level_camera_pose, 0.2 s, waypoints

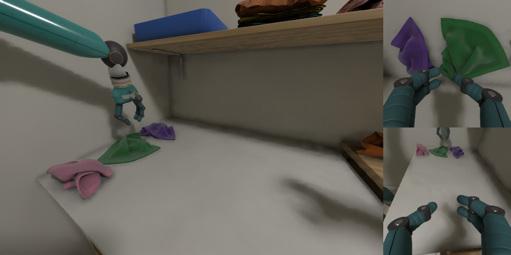R 355 92 126, -65 59 48, 52 -12 85, 35, tips 0 -27 146, 12 26 146, -12 25 147. L -242 184 493, -6 96 28, -59 19 -78, 23, tips 0 21 145, 12 -20 147, -12 -19 146. Base. Head 26 24. Camera 1073, 0 41 91, 100 0 0
R589523281435559548552488585035t500500500i500500500m500500500 L440546373494596528441519422023t500500500i500500500m500500500 B500500500 E500500

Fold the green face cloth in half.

Rm500501500 L439548375495596528452522415023i500499500
